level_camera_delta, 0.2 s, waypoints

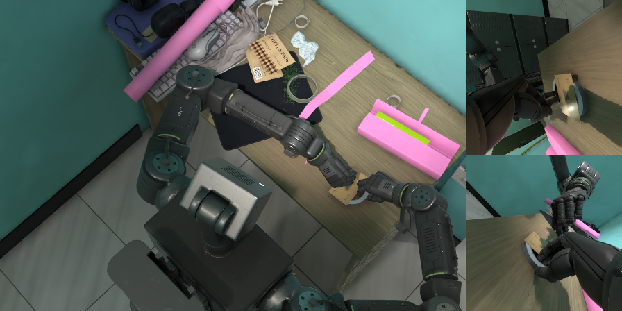R 291 1593 570, -22 96 16, -78 -27 56, 9, tips 13 27 104, 20 49 105, 6 50 106, -8 34 52, -18 34 47. L 245 1542 608, 69 66 28, -26 -14 96, 0, tips 13 -36 105, 14 -45 106, 6 -37 58, -8 -35 51, -18 -33 47. Camera 2359, -3 92 40, 100 4 0

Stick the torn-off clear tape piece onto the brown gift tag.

R500500500500500500491t500505499i499497499m500497499r500500500l500500500 L500500500500500500500t501494498i501506499m500500500r500500500l500500501
